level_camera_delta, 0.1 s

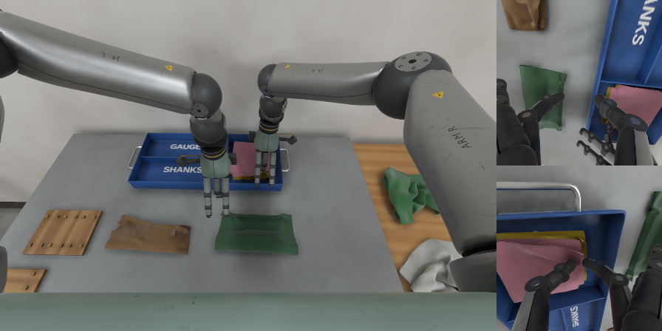R 47 606 436, -10 97 -21, 3 -21 -98, 8, tips 0 -14 145, 23 103 129, 0 12 147, -23 98 133. L -82 545 323, 0 100 -2, -1 2 100, 46, tips 0 33 145, 23 -103 129, 0 -31 147, -23 -103 129. Base. Head 0 54. Camera 669, 0 82 58, 100 0 0

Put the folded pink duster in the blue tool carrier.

R500506499500500500501t500500500i500500500m500500500r500505495 L500500500500500500501t500500500i500500500m500500500r500500500 B500500500 E499500
